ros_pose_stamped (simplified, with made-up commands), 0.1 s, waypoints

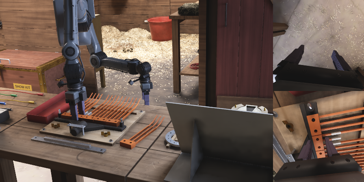R 14 -653 898, 0 0 -100, 51 86 0, 44. L 385 -72 699, 0 0 -100, 0 100 0, 94. Base. Camera 143 -2182 1561, 8 93 -35, 99 -11 -6
right_pose: {position: {x: 0.0141, y: -0.6533, z: 0.8977}, orientation: {x: -0.264, y: -0.964, z: 0.000, w: 0.002}}
right_gripper: {position: 0.0445}
left_pose: {position: {x: 0.3852, y: -0.0723, z: 0.6990}, orientation: {x: 0.000, y: 1.000, z: 0.000, w: 0.000}}
left_gripper: {position: 0.0940}
base: {forward: 0.0000, left: 0.0000, turn_left: 0.000}

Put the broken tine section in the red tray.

right_pose: {position: {x: 0.0143, y: -0.6532, z: 0.8984}, orientation: {x: -0.264, y: -0.965, z: 0.000, w: 0.001}}
right_gripper: {position: 0.0000}
left_pose: {position: {x: 0.3854, y: -0.0720, z: 0.6990}, orientation: {x: 0.000, y: 1.000, z: 0.000, w: 0.000}}
